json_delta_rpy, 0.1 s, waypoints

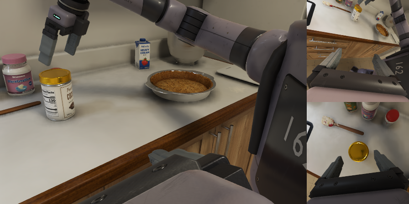R 554 -446 1098, 41 -8 -91, -19 -98 0, 94. L 309 44 1141, 23 -81 -54, -85 -44 30, 94. Camera 267 135 1261, 6 -90 -44, -100 -8 4

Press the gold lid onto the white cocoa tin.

{"right": {"position": {"x": -20.3, "y": 2.6, "z": 20.0}, "rotation": {"roll": -0.2, "pitch": -0.6, "yaw": -0.1}}, "left": {"position": {"x": 0.0, "y": -0.1, "z": 0.0}}}
